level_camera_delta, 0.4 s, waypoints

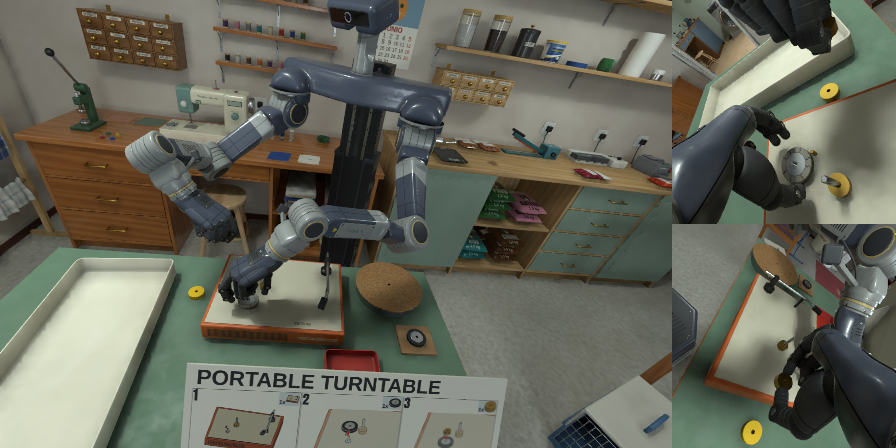R -222 482 574, 0 100 -1, 99 0 -16, 8, tips 17 31 106, 18 63 108, 7 45 63, -10 43 56, -22 42 51. L -126 546 482, -3 100 -1, 94 3 34, 59, tips 15 -10 125, 24 -84 125, 6 -84 125, -10 -40 66, -22 -39 60. Base. Camera 634, 8 56 82, 99 -14 0

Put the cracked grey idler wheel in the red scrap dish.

R500500500500500500492t500504498i502492496m500499500r500500500l501499501 L499519499500500500486t500495500i500503500m500503500r500500500l501500500 B500500500
